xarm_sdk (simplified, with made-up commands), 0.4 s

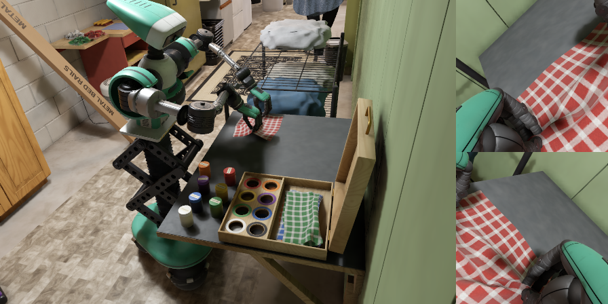R 422 104 48, 0 4 -100, 96 26 1, 0, tips 16 43 123, 21 57 125, 4 57 125, -12 53 122, -28 54 109. L 427 297 19, 2 -4 -100, -97 23 -3, 0, tips 16 -43 122, 21 -57 125, 4 -57 124, -13 -54 122, -28 -56 109. Base. Camera 776 -1253 837, -28 79 -55, 96 29 -8
right.set_servo_cartesian([422.4, 103.7, 48.0, 179.6, -2.4, 105.2])
right.set_gripper_position(0)
right.move_thumb(15.7, 42.5, 122.6)
right.move_index(20.6, 57.3, 125.0)
right.move_middle(4.4, 56.8, 124.8)
right.move_ring(-12.4, 52.6, 121.8)
right.move_little(-28.0, 54.1, 109.5)
left.set_servo_cartesian([426.5, 297.3, 19.3, -178.1, -2.0, -103.3])
left.set_gripper_position(0)
left.move_thumb(15.6, -42.8, 122.0)
left.move_index(21.2, -56.6, 124.8)
left.move_middle(4.2, -57.4, 124.1)
left.move_ring(-12.9, -54.3, 121.9)
left.move_little(-27.7, -56.2, 109.5)
base.move(0.0, 0.0, 0.0)

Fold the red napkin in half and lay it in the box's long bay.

right.set_servo_cartesian([422.6, 103.3, 49.6, 179.4, -2.4, 105.0])
right.set_gripper_position(3)
right.move_thumb(15.7, 47.4, 120.7)
right.move_index(20.4, 53.9, 123.7)
right.move_middle(4.5, 54.5, 123.9)
right.move_ring(-12.4, 53.0, 121.8)
right.move_little(-28.0, 54.0, 109.5)
left.set_servo_cartesian([426.0, 296.7, 27.8, -178.1, -2.0, -103.4])
left.move_thumb(15.6, -44.8, 120.9)
left.move_index(20.2, -53.6, 123.8)
left.move_middle(4.1, -57.1, 124.1)
left.move_ring(-12.9, -53.7, 121.9)
left.move_little(-27.7, -55.3, 109.5)
base.move(-0.1, 0.1, 0.0)
